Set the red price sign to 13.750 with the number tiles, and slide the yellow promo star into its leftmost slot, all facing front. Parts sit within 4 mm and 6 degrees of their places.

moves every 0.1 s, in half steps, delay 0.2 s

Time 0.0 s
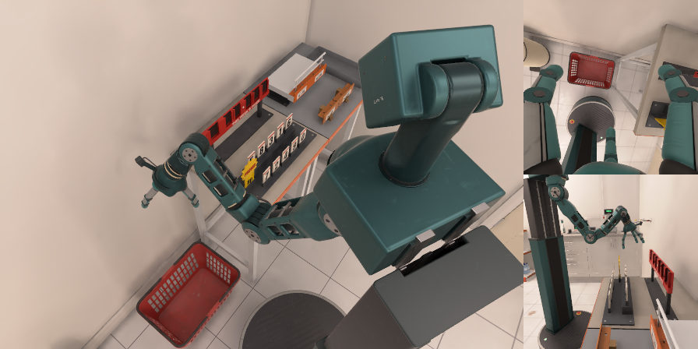C555 R438728396482595525582500558148t500416653i573542653m427542653e506712360

hold
R498500499504496501500t500506500i495497500m505497500
R496500501508490502500t500512500i490494500m510494500
R490500499515478505500t500511500i490494500m510494500
R482500497526466510500t500509500i491495500m509495500
R474498490537452515500t500506500i491495500m509495500
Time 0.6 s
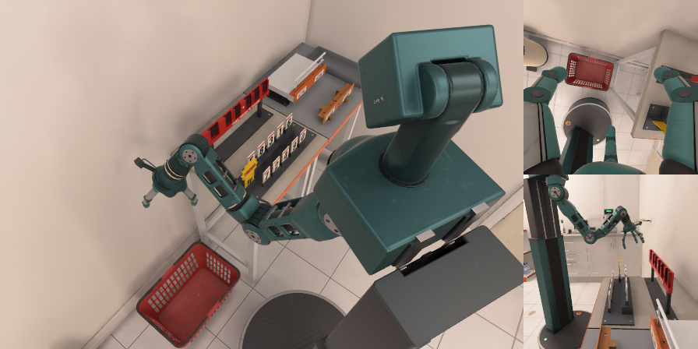C555 R438728396480594528578498562135t500424653i565538653m435538653e507712360

R468494482545440517500t500505500i491495500m509495500
R464488473551432519500t500505500i491495500m509495500
R461484463554430522500t500507500i491495500m509495500
R462478451555428525500t500508500i490495500m510495500
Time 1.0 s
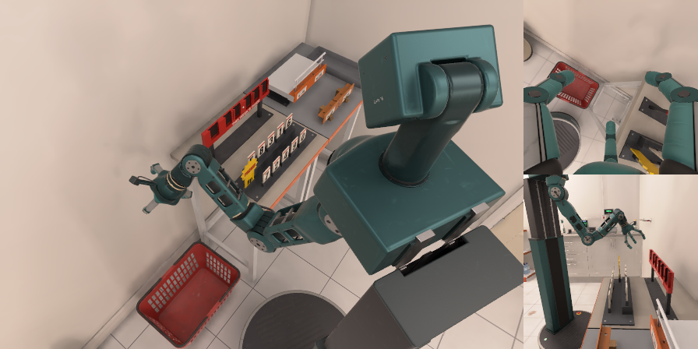C555 R431726393456580542550483585113t500433653i555532653m445532653e510715356

R466476440555428527500t500508500i490494500m510494500
R471474429555430527500t500508500i490494500m510494500
R478472420554430528500t500508500i490494500m510494500
R489472411554430530500t500508500i490494500m510494500
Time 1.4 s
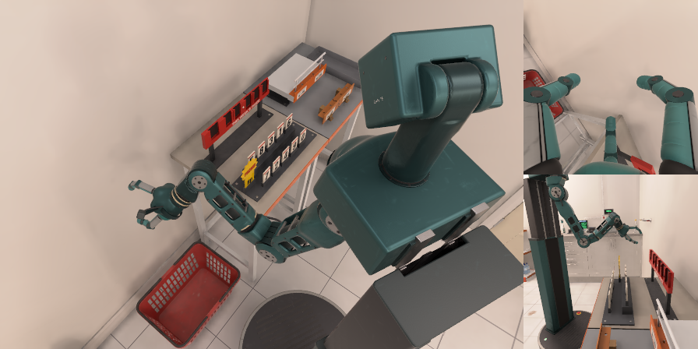C555 R422721382422551536509452587090t500442653i544525653m456525653e515719350

R497474403554430530500t500508500i489494500m511494500
R510478397553430532500t500511500i489494500m511494500
R519480393553430532500t500512500i489493500m511493500
R532484393554430535500t500512500i489493500m511493500
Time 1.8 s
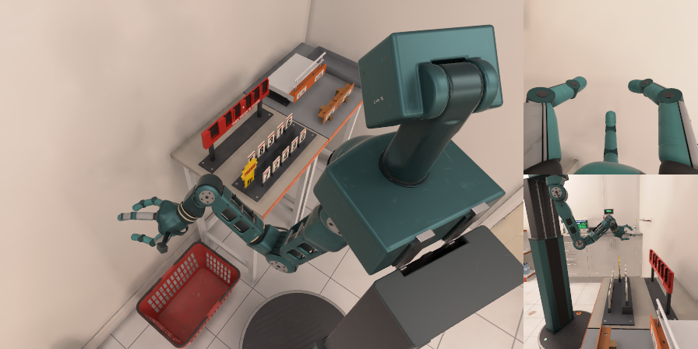C555 R420714361403523505484420558065t500452653i532519653m468519653e522722344

R542490392554430537500t500513499i493496499m507496499
R555496393551432538500t500513499i494497499m506497499
R564500396551432538500t500513500i496498500m504498500
R573508403551432538500t500501500i498499500m502499500
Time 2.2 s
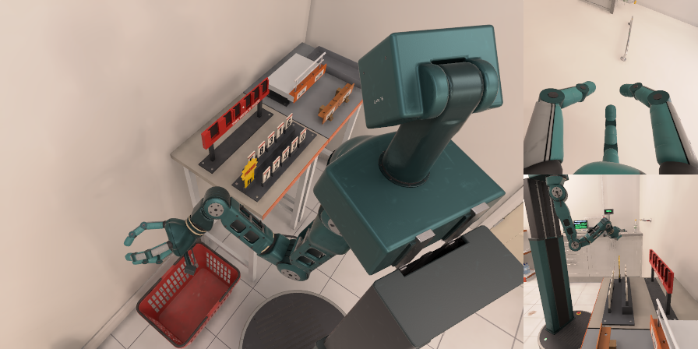C555 R427711336409504460489402514037t500467653i521512653m479512653e529724340

R581516409551432540500t500506497i489493495m511493495
R587522417550434542500t500503500i499499500m501499500
R590526427550434544500t500505499i495497498m505497498
R593534440549434546500t500511496i488493493m512493493
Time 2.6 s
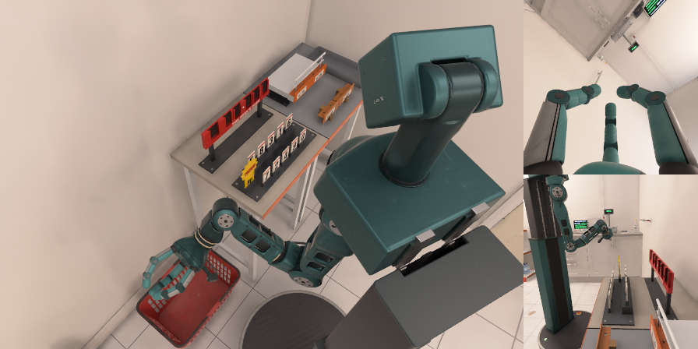C555 R444713314438505422521405478022t500476651i514508651m486508651e537726336

R596540451549434546500t500500501i503502501m497502501
R592542463549436546500t500501500i499500500m501500500
R586544471547436547500t500496503i510506505m490506505
R572542484539444543500
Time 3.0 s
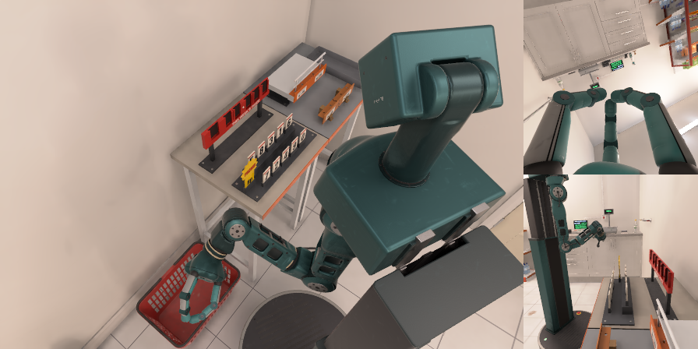C555 R466721301477523406563430467011t500482650i510506649m490506649e545726333

R556536494533454535500i505503502m495503502
R540526497524468526500
R523516499514480517500
R512508501508488509500
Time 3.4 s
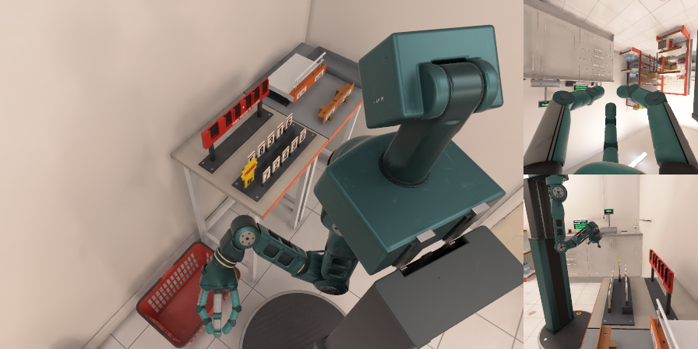C555 R481730298502547412590461481023t500480652i517510652m483510652e552726331

hold
hold
hold
B500500498
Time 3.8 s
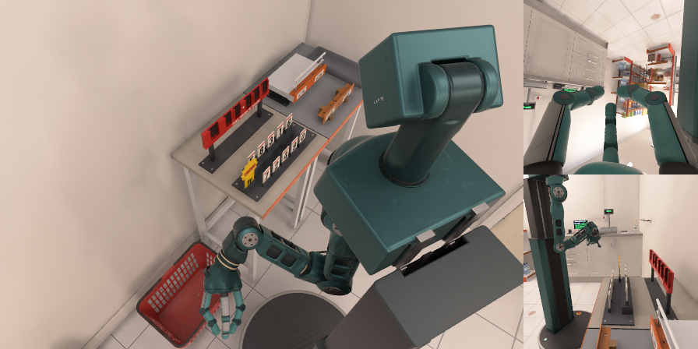C555 R483732298505551414593467486024t500480652i517510652m483510652e554726330

B500500491
B500500481
B500500471
B500500463
B500500455
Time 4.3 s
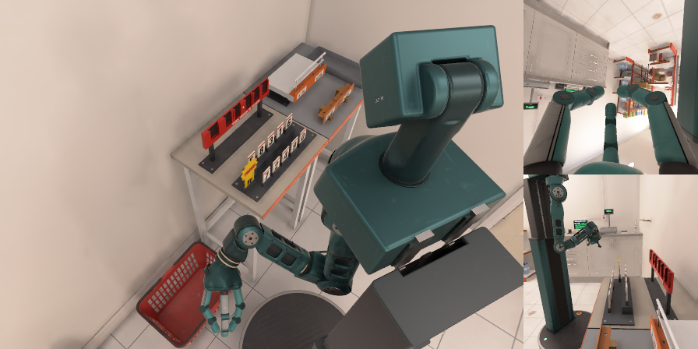C555 R483732300503551414593466483024t500480652i517510652m483510652e554726330

B500500447
B500500440
B500500435
B500500430
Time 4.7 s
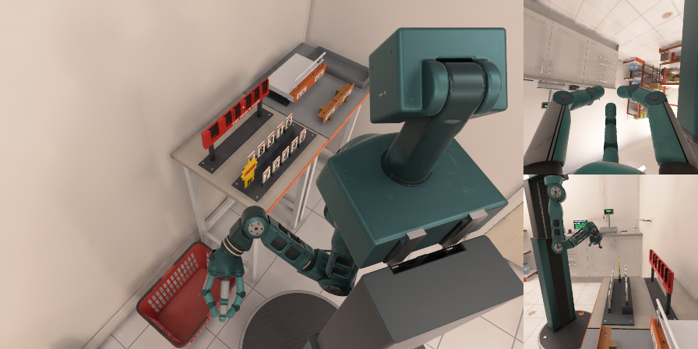C555 R482732310492551415590466471024t500480652i517510652m483510652e556726330

B500500426
B500500421
B500500419
B500500418
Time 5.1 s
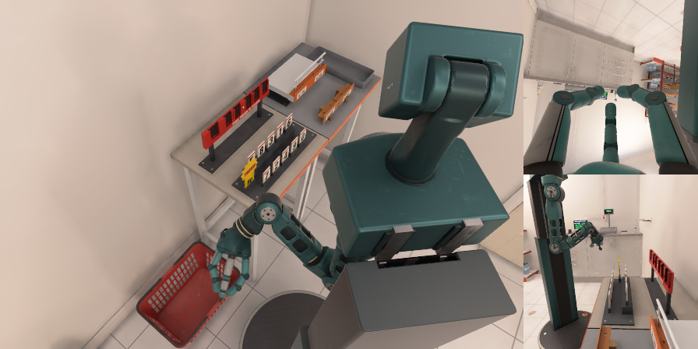C555 R482732325474551418582466453024t500480652i517510652m483510652e559726329

B500500418
R499500502 B500500419
B500500421
R500500500 B500500424
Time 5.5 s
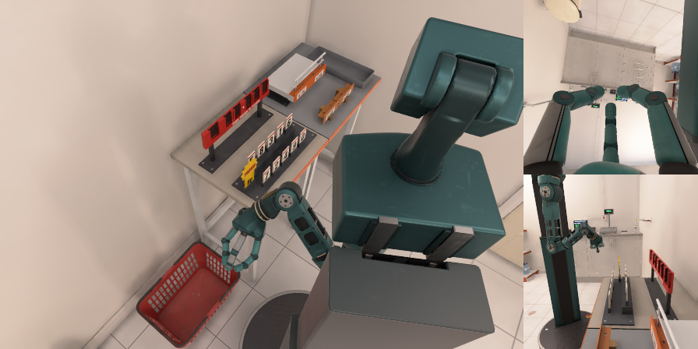C555 R487732342455551427568466435024t500480652i517510652m483510652e563726328

B500500428
B500500434
B500500440
B500500447
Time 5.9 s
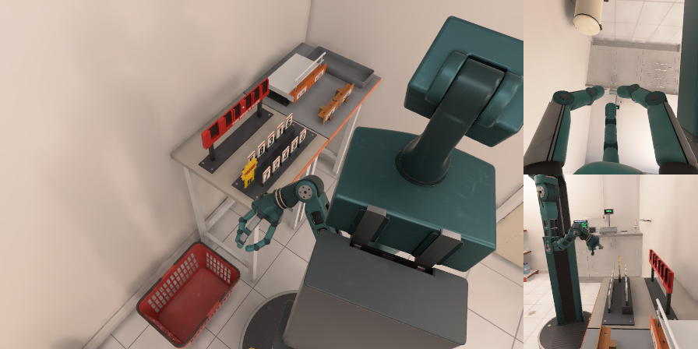C555 R495732357440551439551466421024t500480652i517510652m483510652e565726325

B500500454
B500500462
B500500470
B500500480
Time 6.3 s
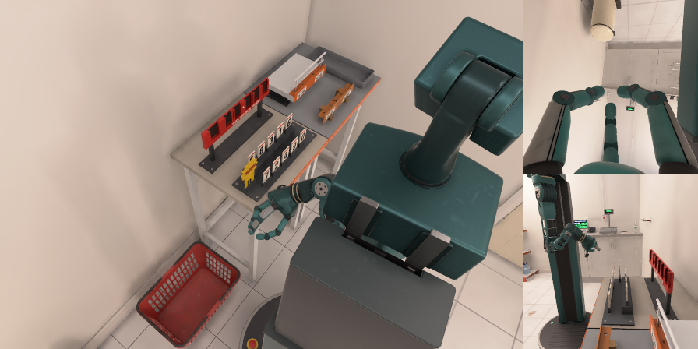C555 R503732366430551450537466414024t500480652i517510652m483510652e567726323

B500500489
R499500498 B501500497
B506500501
R500500500 B513500503
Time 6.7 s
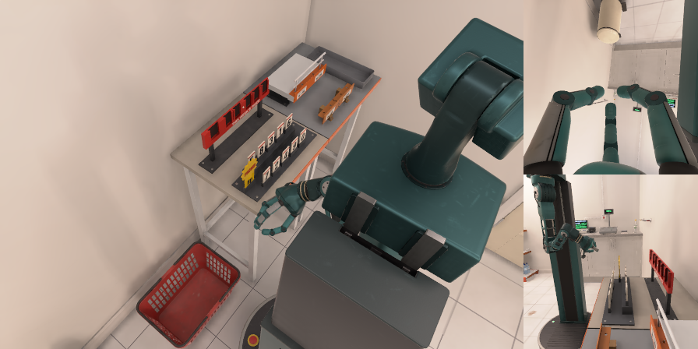C555 R506732369427551455531466411024t500480652i517510652m483510652e568726322

B520500503
B527500504
B534500505
B540500506
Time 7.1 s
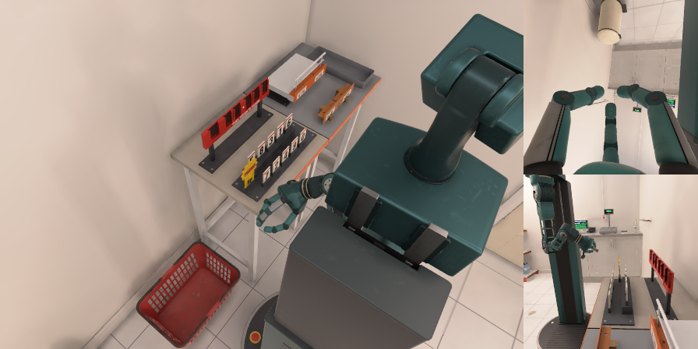C555 R509732372427552455532467411024t500480652i517510652m483510652e571726326

B546500507
B552500508
B556501508
B560501508
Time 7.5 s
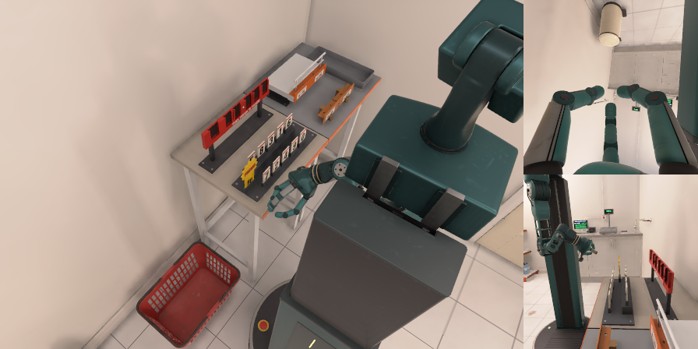C555 R518732386428552453533467412024t500480652i517510652m483510652e580726340

B564501507
B567500508
B569501509
B572501510
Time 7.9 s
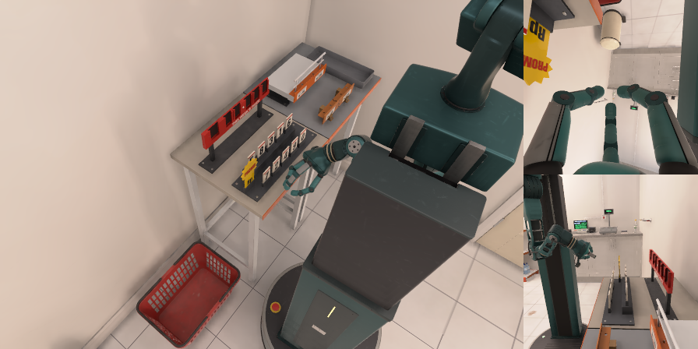C555 R531732406429551451535466413024t500480652i517510652m483510652e595726362

B572501509
B572501508
B572501509
B571501509
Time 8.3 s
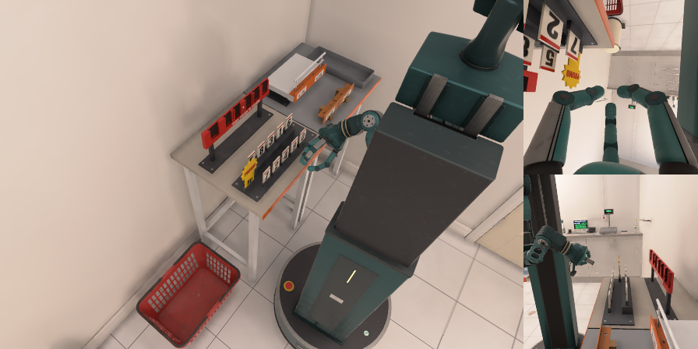C555 R546732430431551449538466414024t500480652i517510652m483510652e611726388

B568501509
B566500508
B563500507
B558500508
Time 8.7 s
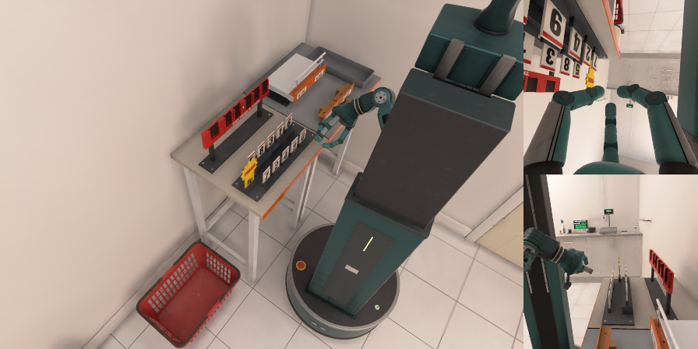C555 R561732455432551447541466415024t500480652i517510652m483510652e627726415

B554500509
B549500507
B544500507
B537500505
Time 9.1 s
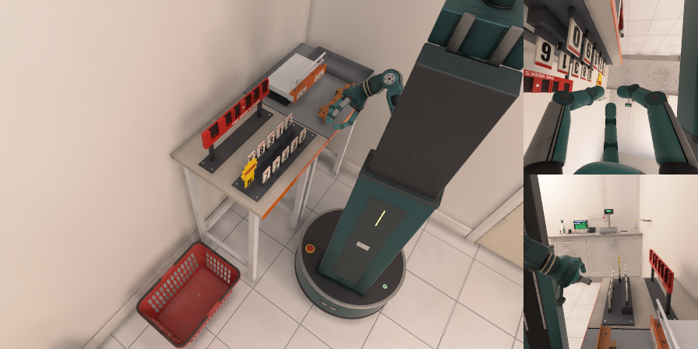C555 R573732477433551446542466416024t500480652i517510652m483510652e639726438

B531500505
B524500504
B517500503
B510500501
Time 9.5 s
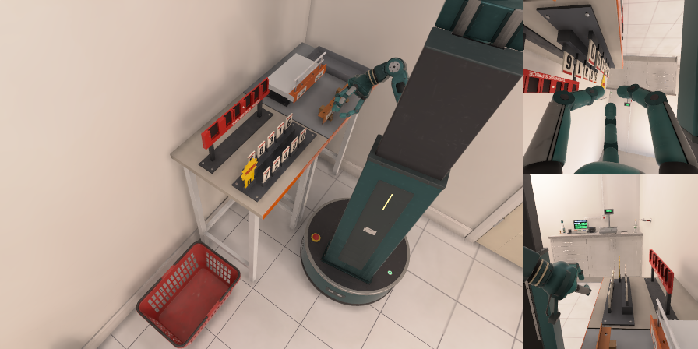C555 R580732491434551445544466417024t500480652i517510652m483510652e647726453

hold
hold
hold
R500506500e500506500
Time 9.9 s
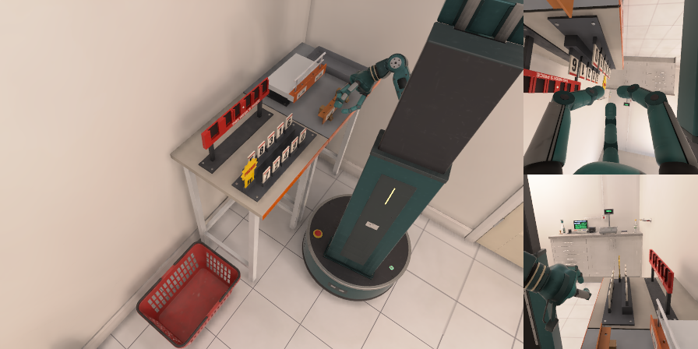C555 R582732495435551444544466417024t500480652i517510652m483510652e650726457

R501520502e500520500
R501528502e500530500
R500526500e500530500
R499514498e500516500
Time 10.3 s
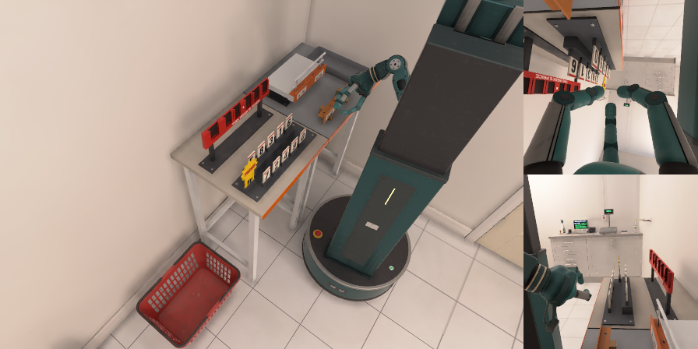C555 R582734495435551445544466417024t500480652i517510652m483510652e650727457

hold
R500500500
hold
hold
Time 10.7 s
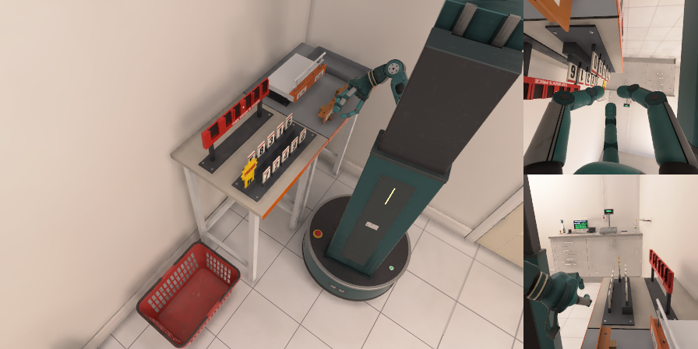C555 R582737494435551445544466417024t500480652i517510652m483510652e650731457

R487494496
R469488493502498501500
R451488490506494502500
R437490486508490502500
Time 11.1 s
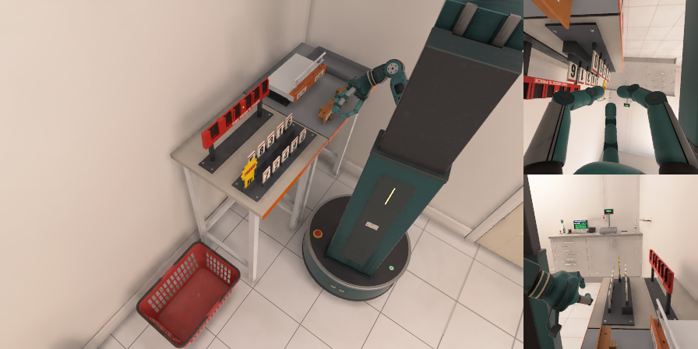C555 R580737494435551444544466417024t500480652i517510652m483510652e650731457

R432492484510486503500
R432494484513484504500
R432496484515482506500
R432498484517478507500
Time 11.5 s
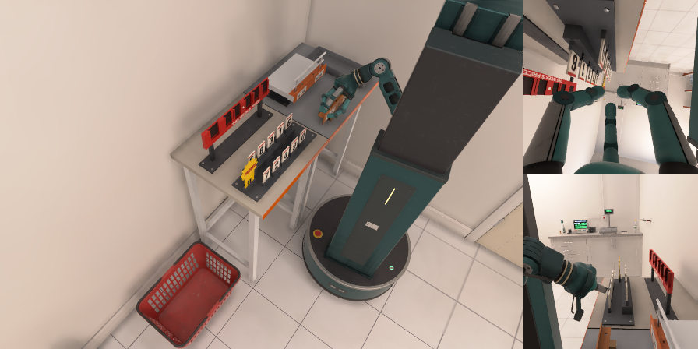C555 R567735491439554442552473419024t500480652i517510652m483510652e647732464

R432498484519478506500
R432500484519478506500
R432502484517478507500
R432504484517480507500
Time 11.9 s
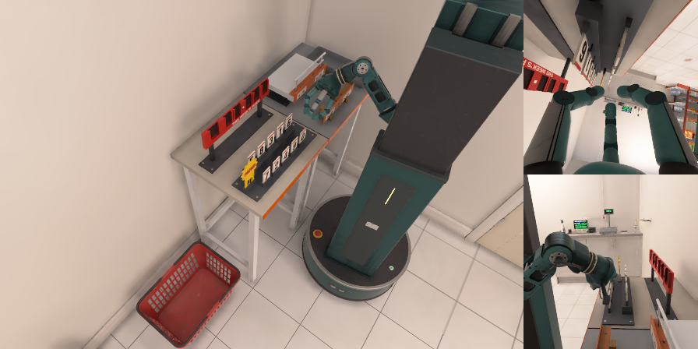C555 R552734487446560440566485426024t500480652i517510652m483510652e639731472

R432506484515482505500
R434510485513486504500
R437516486509490505500
R447524489505494504500
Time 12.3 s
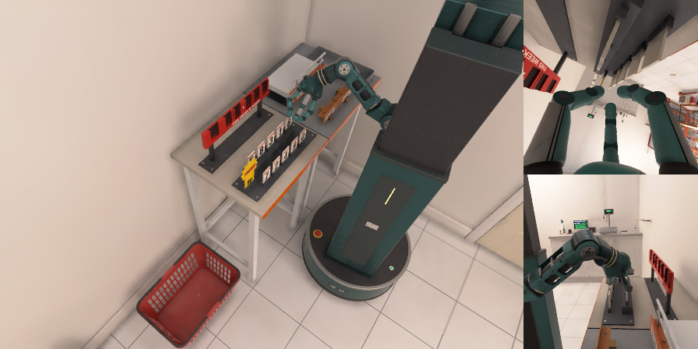C555 R537736484453565440577496436024t500480652i517510652m483510652e628729476

R467532492504496501500
R487538496
R498534499
R502524501
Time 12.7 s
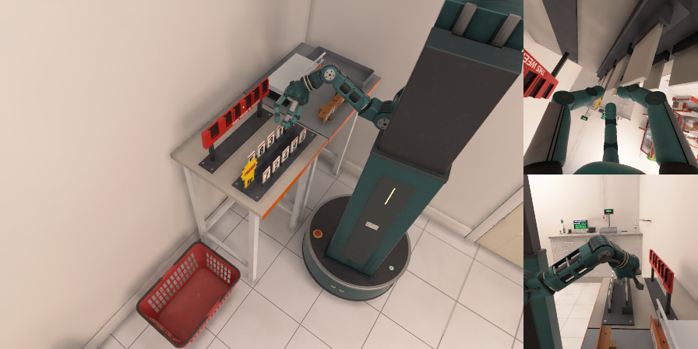C555 R527742482455567440580500440024t500480652i517510652m483510652e622727478

R502512501
R500504500
hold
hold
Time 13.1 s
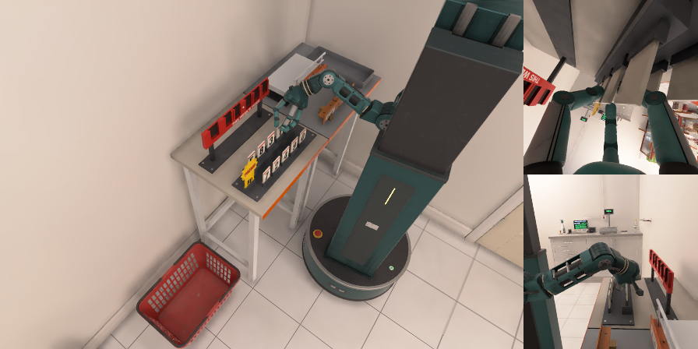C555 R527746482455566440580500440024t500480652i517510652m483510652e623728477

R500500500t500503500i498499500m502499500
R500502500t500505500i496498500m504498500
hold
Rt500505500i496498500m504498500
Rt500505500i496498500m504498500
Rt500505500i496498500m504498500
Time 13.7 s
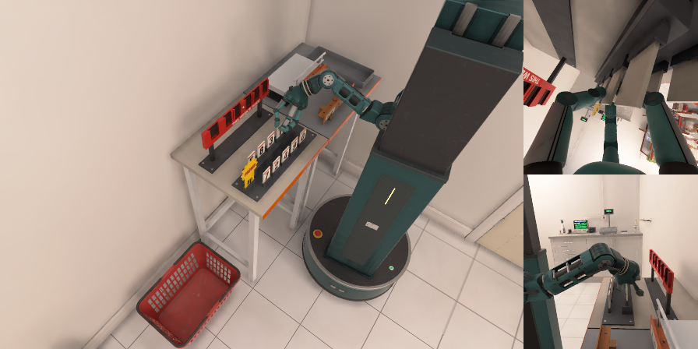C555 R527747482455566440580500440017t500484652i515509652m485508652e623728477

Rt500505500i496498500m504498500
Rt500499500i499500500m505497500
Rt500499499m505497499
R500498500m506496499
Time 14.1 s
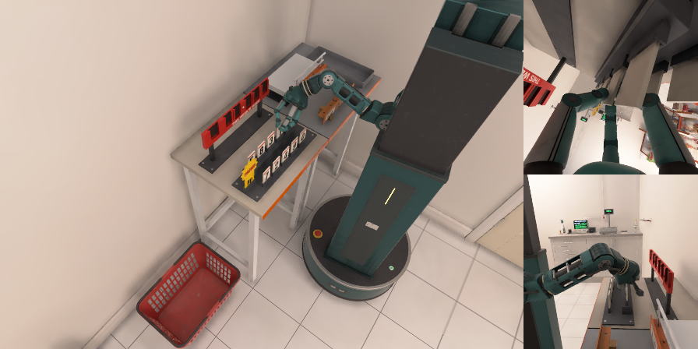C555 R527747482455566440580500440010t500488653i512507653m488507653e623728477

R500486500t500505498i496497498m504497498
R500470500t500512495i488493493m511494493
R498450499t500518491i481489487m517490487
R492434500t500519489i481489487m520488485
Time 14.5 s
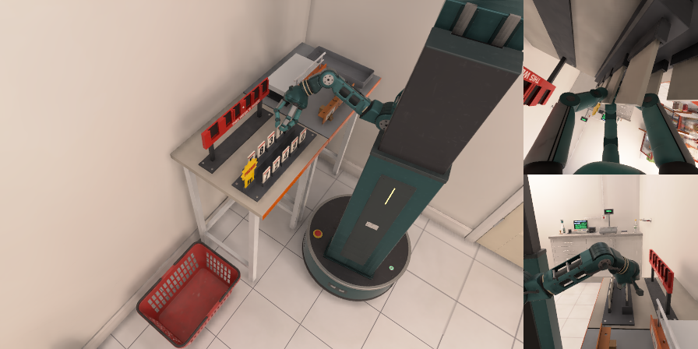C555 R527745482455566440580500440007t500486653i511506652m492505653e623728477

R472424496t500519489i484490489m518489486
R452420494t500519490i485491490m517489487
R433426493t500518490i485491490m517489487
R423432494i485490490m517489487
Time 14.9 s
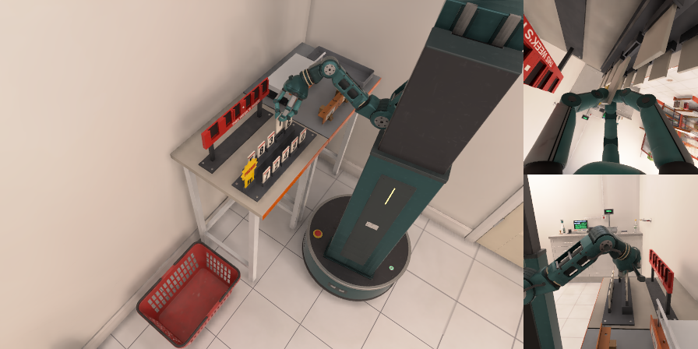C555 R524732481455566441580500439001t500488652i506504650m494504651e617725480

R417438492i485490490m517488488
R413444491i485490490m517488488
R411450490i486490490m516488488
R411456492t500519490i486490490m516488488
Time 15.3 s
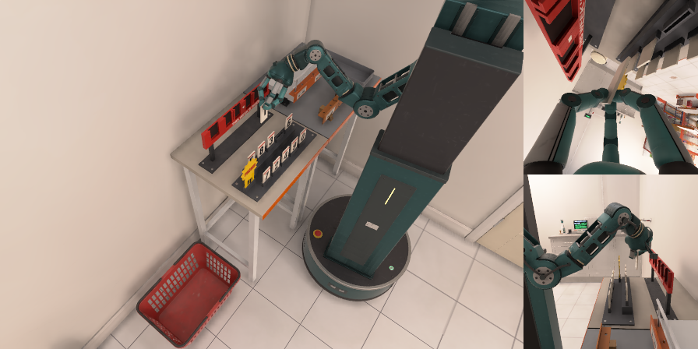C555 R508717480455567440580500440001t500488652i506504650m494504651e599715484

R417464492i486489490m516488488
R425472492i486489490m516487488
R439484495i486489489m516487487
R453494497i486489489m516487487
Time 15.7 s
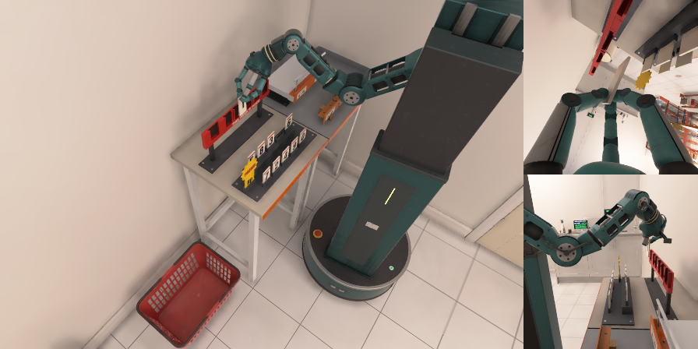C555 R489708478456566440580499440001t500488653i506504650m494503652e584701485

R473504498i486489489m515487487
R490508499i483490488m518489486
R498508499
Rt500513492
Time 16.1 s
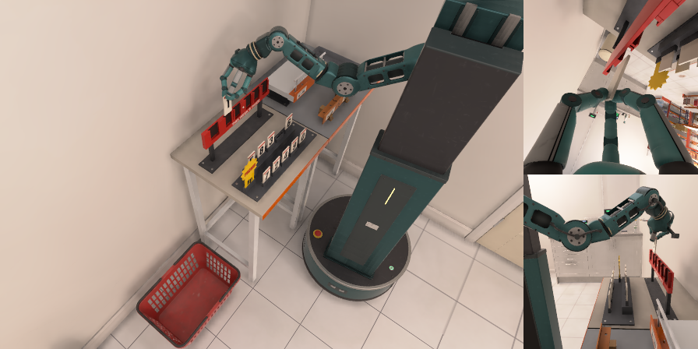C555 R479706477455567440580500440001t500487653i506503650m495503651e577693485

hold
Rt500501502i500500503m501499502
hold
Rt500503501i499499502m502499501
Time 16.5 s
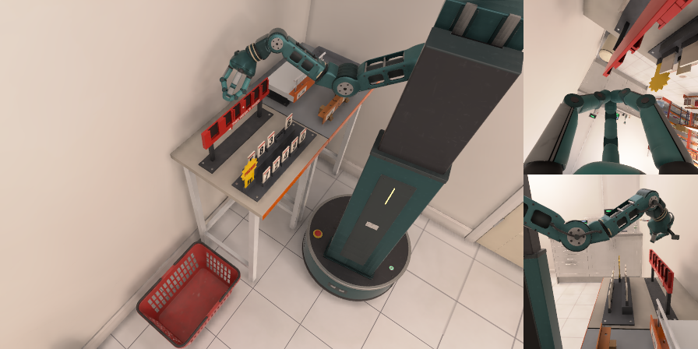C555 R478707477455567440580500440000t500493651i506503650m495503651e577693484

Rt500505498i495497498m506497497
Rt500506497i494497497m507496496
hold
R499500502
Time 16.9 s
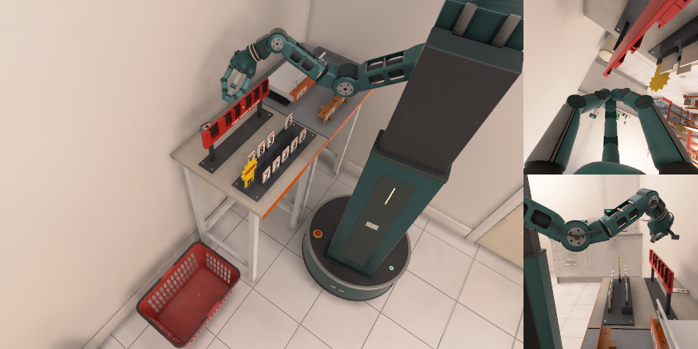C555 R478707477455566440580500440000t500492654i507504653m493504654e577693484

R501500504i494497497 B500500501
R501498498 B500500500
hold
R501500498
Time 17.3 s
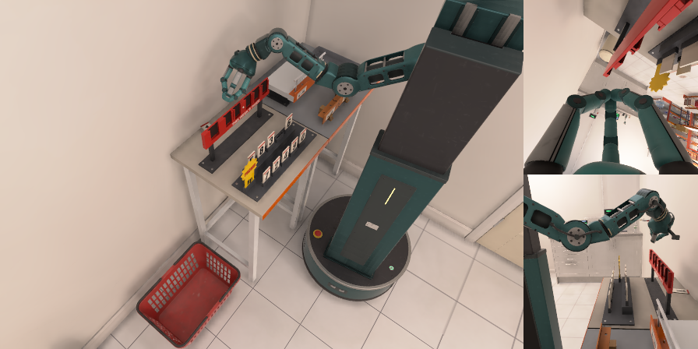C555 R478707477455566440580500440000t500492653i507504653m494504653e577693485

Ri495497497
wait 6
Rm506497496
hold
hold
Rt500504497m506497497
hold
Ri496498497
R501500504 B499500501
R502500507t500505498 B498500501
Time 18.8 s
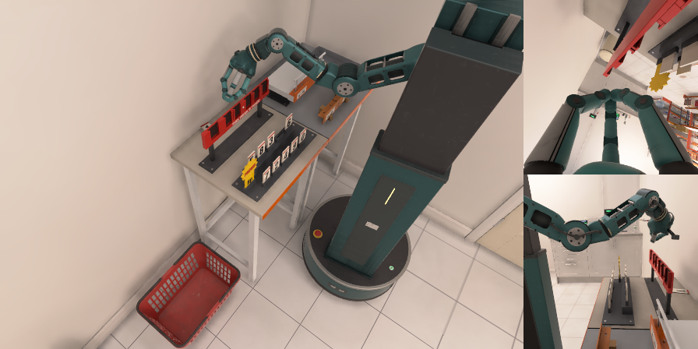C555 R478707477455566440580500440000t500492653i507504653m494504653e577693484

R504500507m505497497 B497500502
R505500510 B496500503
R507500512500502500500 B495500504
R508500517 B494500505
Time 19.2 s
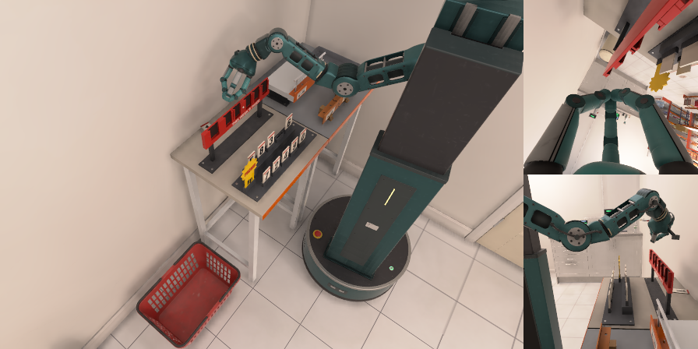C555 R478707477455566440580500440000t500492653i507504652m494504653e577693484

R509500519t500504498 B493500506
R510500524 B492500506
R510500528500502500500 B491500507
R511500533500504500500 B490500508
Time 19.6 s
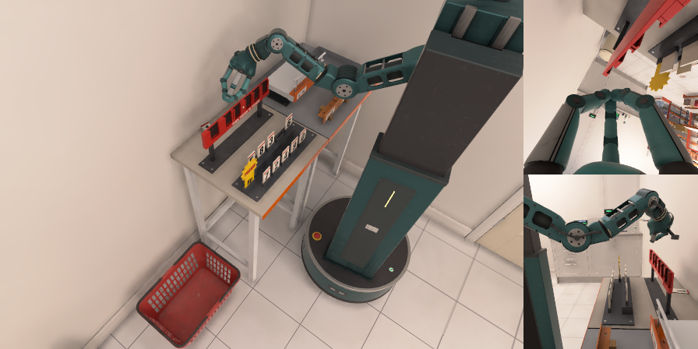C555 R478707476455566440580500440000t500492653i507504652m494504653e576694483

R513500533 B489500508
R515498536500502500500 B488500508
R515498540500504500500 B487500509
R515500542500504500500 B487500510
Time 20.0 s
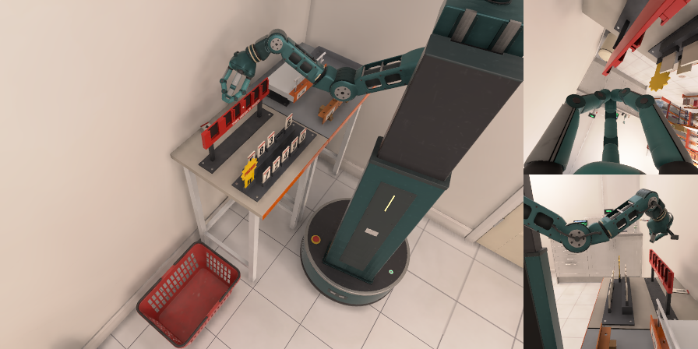C555 R478707476456566440581500441000t500492653i507504652m494504653e575695481

R516500544500504500500 B487500511
R517500547 B486500511
R519500549500504500500 B485500511
R518500551500504500500 B484500511
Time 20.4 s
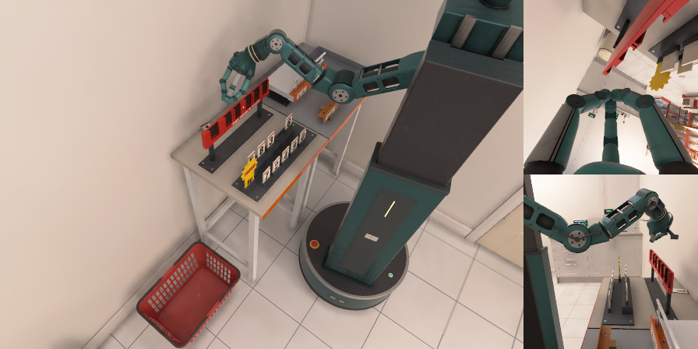C555 R478707475456566440581500441000t500492653i507504652m494504653e574696478

R518500551500504500500 B484500512
R520500554500504500500i496498498 B484500513
R522500554500504500500 B484500513
R521500556500506500500 B483500513
